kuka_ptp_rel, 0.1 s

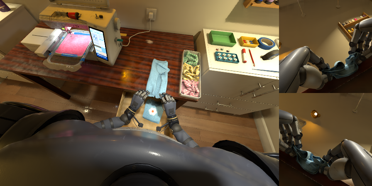R joints -20 27 -35 96 25 46 -15, 382 -86 213, 85 43 -31, 28 15 95, 2, tips 15 39 125, 21 56 127, 1 55 127, -12 48 122, -28 49 109. L joints -9 25 -55 94 -136 -50 144, 382 8 214, 85 -43 -31, -28 14 -95, 1, tips 16 -37 125, 22 -53 127, 8 -53 127, -12 -45 120, -28 -49 110. Torso joints 659. Base. Camera 109 11 803, 41 8 -91, 19 -98 0

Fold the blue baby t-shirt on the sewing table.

R: PTP_REL {A1 -0.06, A2 0.03, A3 0.04, A4 0.17, A5 0.02, A6 -0.10, A7 -0.05}
R: GRIP(0.0)
L: PTP_REL {A1 -0.09, A2 0.05, A3 0.01, A4 0.17, A5 0.02, A6 0.04, A7 -0.10}
L: GRIP(0.0)
